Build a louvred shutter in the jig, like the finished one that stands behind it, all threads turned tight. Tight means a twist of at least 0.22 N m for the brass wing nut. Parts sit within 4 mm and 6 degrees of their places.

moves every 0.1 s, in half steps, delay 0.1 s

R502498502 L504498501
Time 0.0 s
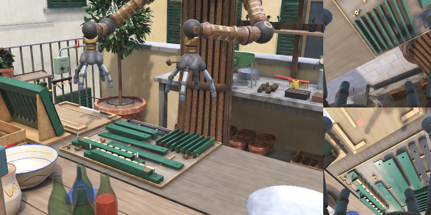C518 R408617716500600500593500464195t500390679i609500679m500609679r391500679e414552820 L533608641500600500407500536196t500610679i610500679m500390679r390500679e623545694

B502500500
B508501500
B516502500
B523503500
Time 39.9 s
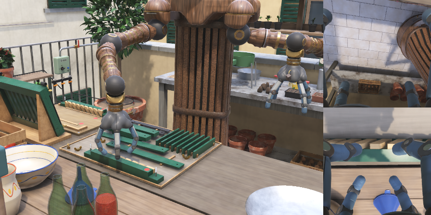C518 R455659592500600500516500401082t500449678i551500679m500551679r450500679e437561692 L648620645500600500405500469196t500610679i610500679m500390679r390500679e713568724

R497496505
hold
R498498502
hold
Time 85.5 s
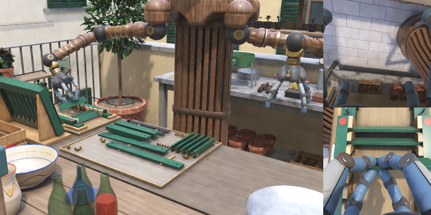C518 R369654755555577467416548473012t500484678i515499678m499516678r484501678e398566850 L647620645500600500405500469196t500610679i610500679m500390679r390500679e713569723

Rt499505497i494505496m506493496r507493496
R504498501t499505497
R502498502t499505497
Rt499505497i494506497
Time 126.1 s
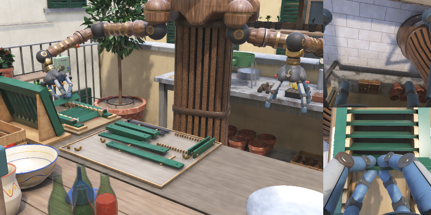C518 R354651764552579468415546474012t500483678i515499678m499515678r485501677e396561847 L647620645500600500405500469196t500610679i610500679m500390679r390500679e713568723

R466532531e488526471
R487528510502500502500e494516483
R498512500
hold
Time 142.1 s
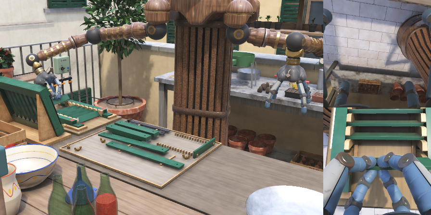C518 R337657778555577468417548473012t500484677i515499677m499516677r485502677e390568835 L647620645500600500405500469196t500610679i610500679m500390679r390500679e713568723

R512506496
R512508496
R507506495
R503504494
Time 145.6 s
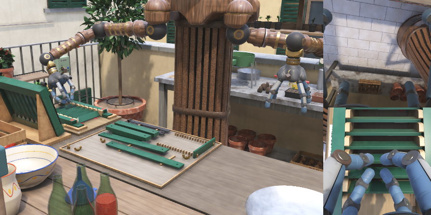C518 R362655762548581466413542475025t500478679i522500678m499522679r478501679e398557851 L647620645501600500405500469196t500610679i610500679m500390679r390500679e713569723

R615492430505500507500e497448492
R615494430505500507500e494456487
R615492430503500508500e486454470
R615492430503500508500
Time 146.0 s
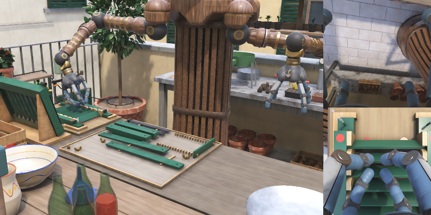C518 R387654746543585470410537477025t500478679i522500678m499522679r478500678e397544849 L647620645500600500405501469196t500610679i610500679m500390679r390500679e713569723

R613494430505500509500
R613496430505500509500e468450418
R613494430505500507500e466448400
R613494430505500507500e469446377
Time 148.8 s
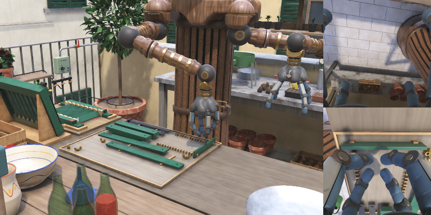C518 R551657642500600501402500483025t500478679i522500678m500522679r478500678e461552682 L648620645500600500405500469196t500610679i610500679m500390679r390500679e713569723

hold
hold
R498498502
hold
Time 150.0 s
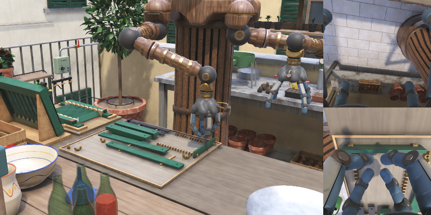C518 R552658641500600500402500483025t500478679i522500678m500522679r478500678e462553682 L648620645500600500405500469196t500610679i610500679m500390679r390500679e713569724

R515532494498500500500e525520494
R504532499e514518498
R499530504e510518499
R499526504
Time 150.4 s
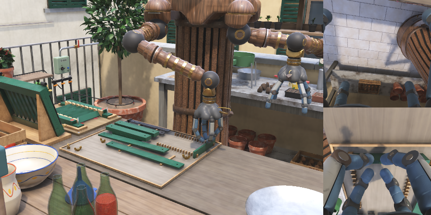C518 R555665639500600500401500483025t500478679i522500678m500522679r478500678e466557681 L648620645500600500405500469196t500610679i610500679m500390679r390500679e713568724

R498518502
R498510502
hold
hold
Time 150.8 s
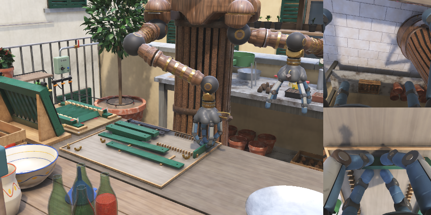C518 R554669640500600500402500483025t500478679i522500678m500522679r478500678e467559681 L648620645500600500405500469196t500610679i610500679m500390679r390500679e713568724

hold
Rt500505500i496500500m500495500r504500500
R498500502
Rt500505500i495500500r504500500
Rt500505500i495500500m501495500r505500500
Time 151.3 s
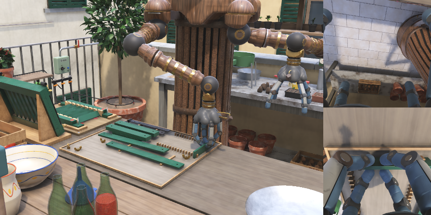C518 R554670640500600500402500483019t500481679i520500679m499520679r480500679e467560681 L648620645500600500405500469196t500610679i610500679m500390679r390500679e713568724

Rt500499500i495500500m501500500r499500500
Rt500502498i497500498m501495497r504500498
Rt500506496i493501495m501490494r509499495
Rt500510495i489501492m501486492r514499492
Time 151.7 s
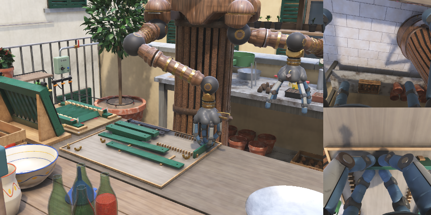C518 R554670640500600500402500483017t500482679i517499679m499518679r481500679e467560681 L648620645500600500405500469196t500610679i610500679m500390679r390500679e713568724

R498488502r512499493
R498470502r511498494
R483452510500500498500i492503496m503489494r510497495
R453440525497500496500r510496495e441458514
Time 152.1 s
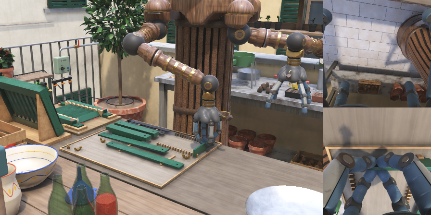C518 R554667640500600500402500483011t500485678i514498676m498516677r484502677e466558681 L648620645500600500405500469196t500610679i610500679m500390679r390500679e713568724

R418446538497500494500i492504496r510495495e409454529
R394466549497500492500e385466544
R380482553497500492500e377478557
R376488555497500492500e374484570
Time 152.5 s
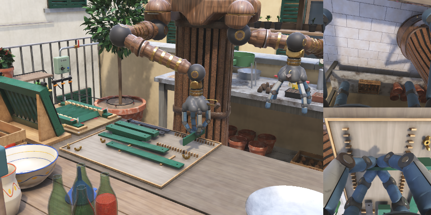C518 R542657645503600497402503483011t500485678i514498677m498515677r484502677e446549688 L648620645500600500405500469196t500610679i610500679m500390679r390500679e713569724

R379490557497500492500i492505496m504490495r510494495e380486579
R380488555497500492500e385484589
R380488555497500492500e392484598
R378488555495500493500i492506496m505490494r510493494e394484612
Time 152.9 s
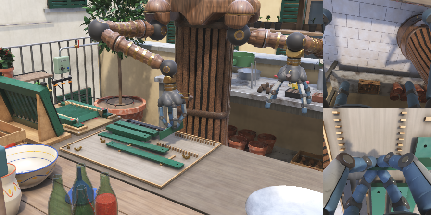C518 R512654659510599493402509482011t500485678i514499677m498515678r484502678e418545706 L648620645500600500405500469196t500610679i610500679m500390679r390500679e713569724

R379490557497500492500e403482618
R381490557497500492500e414484625
R381490557497500492500e425484631
R381490559495500493500i492507496m506490495r510492495e435484640
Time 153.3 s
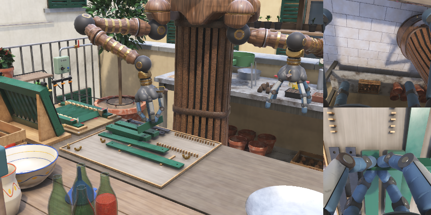C518 R486652671517598489403514482011t500485678i514499677m498515677r484502677e396541733 L648620645500600500405500469196t500610679i610500679m500390679r390500679e713569724

R383490561495500493500e447486643
R386492564497500492500e457488645
R384494567497500492500e471492643
R384494567497500492500e480494646
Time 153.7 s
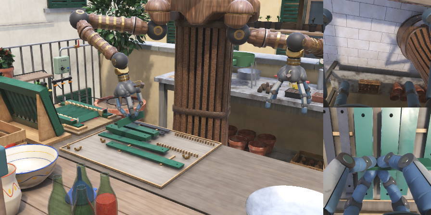C518 R460650684523596486404520481011t500485678i515499677m498516678r484502678e383537766 L648620645500600500405500469196t500610679i610500679m500390679r390500679e713569724

R386496568495500493500e491502643
R389496570495500493500e501508637
R389496572497500492500e509514626
R391496574497498492500t499508496i492508496m507489494r510491494e516518617
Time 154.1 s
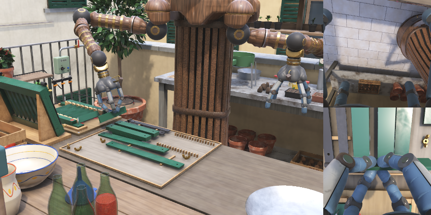C518 R438649697528594482405524480011t500485678i515499677m498516678r484502678e381537799 L648620645500600500405500469196t500610679i610500679m500390679r390500679e713569724

R393498575495498493500e522524614
R393500575495500493500e526528599
R394500577495500493500e528528589
R396500579497500492500e527528577 Le500498498
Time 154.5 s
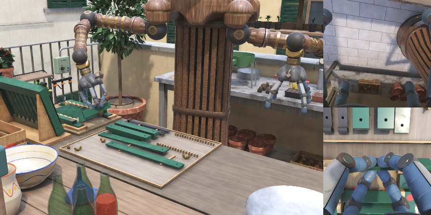C518 R410648715535591479407530479011t500485678i515499677m498516678r484501678e386542826 L648620645500600500405500469196t500610679i610500679m500390679r390500679e713569723

R398500583497500492500e525526563
R398504583495498493500e523526551
R401506584495498493500t499508495i492508495m508489494
R403504584497500492500
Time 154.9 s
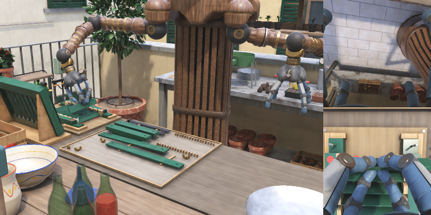C518 R387648733541588475409536477011t500485678i515499677m498516678r484501678e392549842 L647620645500600500405500469196t500610679i610500679m500390679r390500679e713569723

R401502586497500494500e511522519
R401504586497500494500e505518507
R403504586497500492500e500526498
R403506584497500492500e494528487
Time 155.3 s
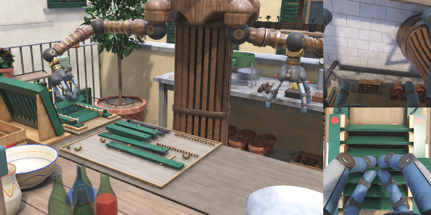C518 R365649752546584472412540476011t500485678i515499677m498516678r484502678e396555848 L647620645500600500405500469196t500610679i610500679m500390679r390500679e713568723

R404504582497498494500e486524474
R408502579497498494500e478520459
R415508574499500494500
R426512563499500496500
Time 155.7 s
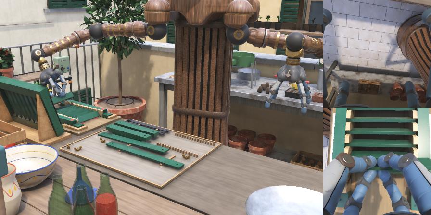C518 R347650769551580469414544474011t500485678i515499677m498516678r484502678e394562843 L647620645500600500405500469196t500610679i610500679m500390679r390500679e713569723

R439518553499498496500
R459524536
R480530517
R495522505502500502500
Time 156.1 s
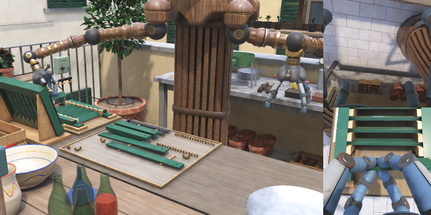C518 R330654783555577466417548472011t500485678i515499677m498516678r484502677e389570830 L647620645500600500405500469196t500610679i610500679m500390679r390500679e713569723

Rt499508495m509489493
Rt499508495
Rt499508496m509489494
Rt499508496
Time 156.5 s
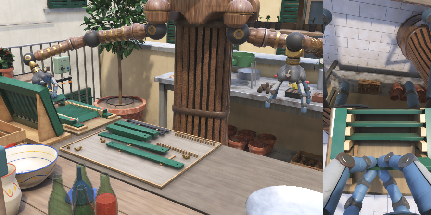C518 R330657784555577467416548473011t500485678i515499677m498516678r484502677e388572828 L647620645500600500405500469196t500610679i610500679m500390679r390500679e713569723

Rt499508496
R504498499t499508495
R504498497t499508495
R504496499t499508495
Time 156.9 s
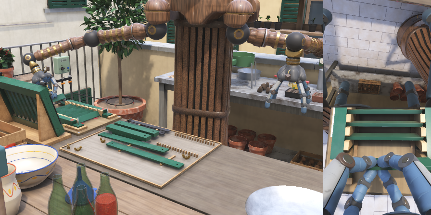C518 R330657783555577467416548473011t500485678i515499677m499516678r484502677e388572828 L647620645500600500405501469196t500610679i610500679m500390679r390500679e713569723

Rt499508496
Rt499508496
R502498502t499508496
R504500501t499508495
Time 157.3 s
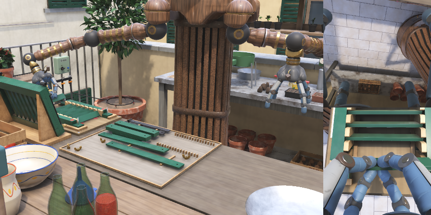C518 R330657783554577467416548473011t500485678i515499677m499516678r484502677e388571829 L647620645500600500405500469196t500610679i610500679m500390679r390500679e713569723

R506502501500500498500t499508495
R508504499497500496500t499508495
R510508497t499508496e500502498
R509510495t499508496
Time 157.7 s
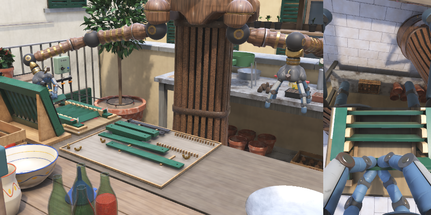C518 R331658783556576467417549473011t500485677i515499677m499516678r484502677e388573828 L647620645500600500405500469196t500610679i610500679m500390679r390500679e713569723

R505504495t499508496
R503500494498502502500t499508495
R507506495496504503500t499508495
R514510496494506503500t499508495
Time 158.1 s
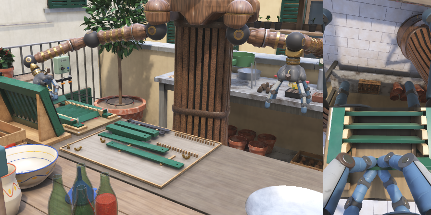C518 R331659781555576466417548473011t500485678i515499677m499516678r484502677e389573829 L647620645500600500405500469196t500610679i610500679m500390679r390500679e713569723

R518514496496506503500t499508495
R517518494498502502500t499508496
R519522491t498508496
R521524489t498508496
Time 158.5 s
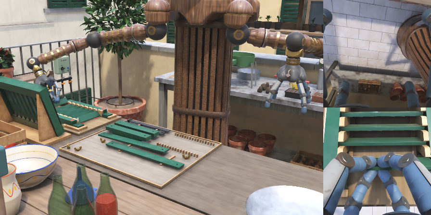C518 R334662780553576463415546474011t500485677i515499677m499516678r484502677e391574834 L647620645500600500405500469196t500610679i610500679m500390679r390500679e713569723

R519520491t498508495
R513514494t498508495
R510508497t498508495
R506504499t498508496
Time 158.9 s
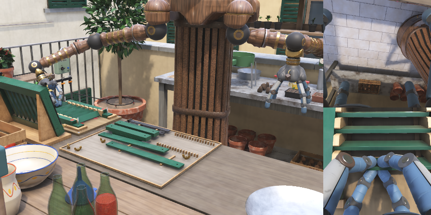C518 R338668778553576463415546474011t500485677i515499677m499516678r484502677e392577836 L647620645500600500405500469196t500610679i610500679m500390679r390500679e713569723

Rt498508496
Rt498508496
Rt498508495
Rt498508495
Rt498508495
Rt498508495
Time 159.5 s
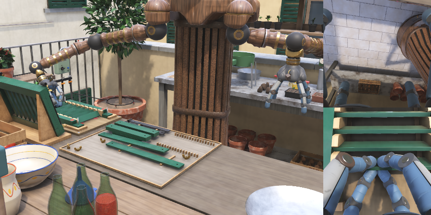C518 R338669777553576462415546474011t500485677i515499677m499515678r484501677e393578836 L647620645500600500405500469196t500610679i610500679m500390679r390500679e713569723

R503498504t498508496
Rt498508496
Rt498508496
Rt498508495
Rt498508495
Rt499507496i493504496m507490494r508493495
Rt499503499i497503498m503496498r503497498
R500496502t500499500i501500500m500501500r499500500
Rt500499500r499500500
R501494504t500498500i502501500m501502500r498500500
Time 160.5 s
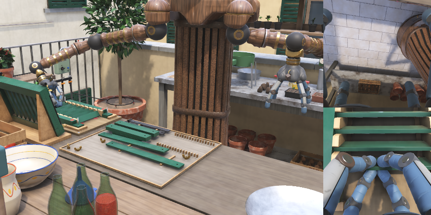C518 R338669778553576462415546474013t500484678i515498677m498516678r483502678e393578836 L647620645500600500405500469196t500610679i610500679m500390679r390500679e713569723

R501494504t500498500i503501500m501503500r498499500
R499494504t500497500i504501500m501504500r497499500
R497490505e495490495
R493484507r499500500
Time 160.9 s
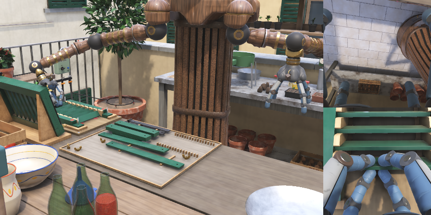C518 R338668778553576462415546474019t500481678i518499677m498519678r481502678e393577836 L647620645500600500405500469196t500610679i610500679m500390679r390500679e713569723

R493472507t500499500m501501500r499500500
R497458505t500498501i502501501m501501501r498499501
R497452505m501502501
R499452506i502501501
